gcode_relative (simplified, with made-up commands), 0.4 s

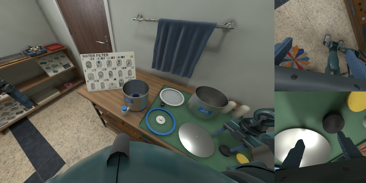R 202 -462 67, -5 19 -98, -96 -29 -1, 68. L 350 398 304, 1 0 -100, 18 -98 0, 110. Base. Head -8 45. Camera 110 -12 565, 70 -10 -70, -14 -99 0

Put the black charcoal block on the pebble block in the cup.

T1 G91 G1 X-24.8 Y-13.9 Z-9.3 A0.2 B-0.2 C-1.8 S67.8
